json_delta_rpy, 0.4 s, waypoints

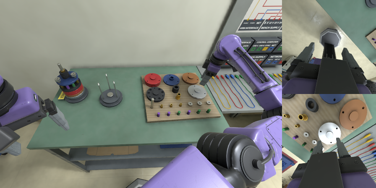R 341 -624 128, 9 6 -99, 50 -86 -1, 48. L 349 84 307, 0 0 -100, 0 -100 0, 94. Base. Head -34 49. Camera 115 -45 592, 55 -37 -75, -57 -83 0

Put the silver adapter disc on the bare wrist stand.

{"right": {"position": {"x": -0.6, "y": 0.0, "z": -43.5}, "rotation": {"roll": -0.3, "pitch": -0.4, "yaw": 0.0}}, "left": {"position": {"x": -0.1, "y": 0.3, "z": -0.1}}, "base": {"forward": -0.2, "left": 0.0, "turn_left": 0.0}}
